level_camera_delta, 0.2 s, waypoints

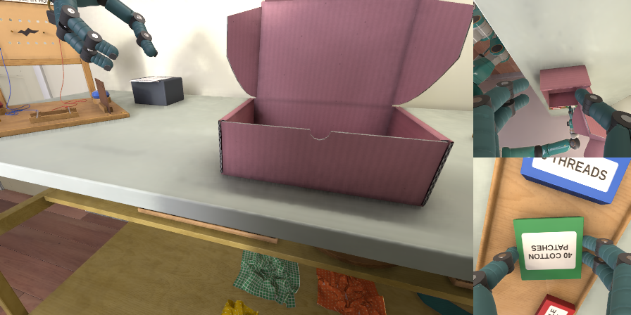R 505 129 260, -1 100 9, 100 0 4, 77, tips 0 -50 145, 12 44 147, -12 44 147. L -158 -1 361, 61 77 -20, 42 -10 90, 59, tips 0 39 146, 12 -38 147, -12 -38 147. Base. Head 17 25. Camera 935, 0 43 90, 100 0 0

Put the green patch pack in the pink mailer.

R500466501500500500485t500511500i500493500m500492500 L500500500500500500501t500500499i500500500m500500500 B500500500 E499500
